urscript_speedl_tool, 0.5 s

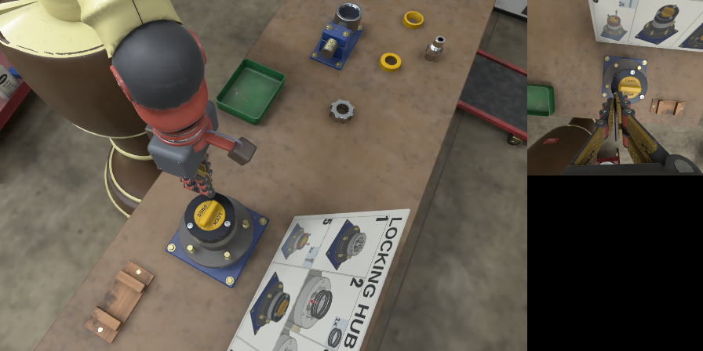R -95 536 223, 0 100 -1, -34 -1 -94, 4. Camera 726, 1 91 40, 100 -1 0

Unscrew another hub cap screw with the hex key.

speedl(in_tool([-0.001, -0.002, 0.013, 0.00, 0.00, 0.26]), a=5)
rq_move(255)
